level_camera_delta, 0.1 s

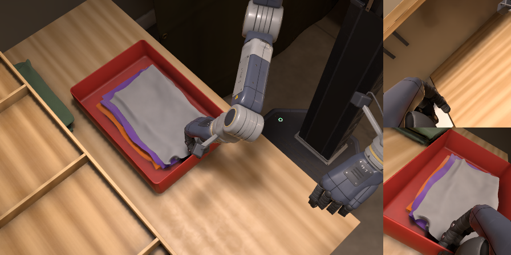R -24 1012 470, -8 97 -21, -66 10 74, 0, tips 15 40 124, 21 52 124, 7 52 125, -10 40 58, -21 40 53. L 236 827 283, -9 99 -5, 85 10 52, 25, tips 15 -19 124, 16 -74 126, 6 -43 75, -10 -40 66, -21 -40 59. Base. Camera 1079, -3 88 47, 100 4 0

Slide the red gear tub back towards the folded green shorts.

R495500508500500500501t507540476i498482491m497480487r500501498l500501499 L500500500500500500499t500500500m500500499r500500500l500500499
